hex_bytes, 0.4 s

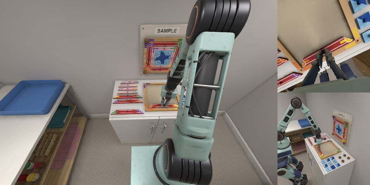R 199 666 430, 0 100 0, 97 0 -24, 11. Base. Camera 1509, 0 77 63, 100 0 0

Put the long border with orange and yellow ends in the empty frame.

7F57FF824800800800FFF800800800
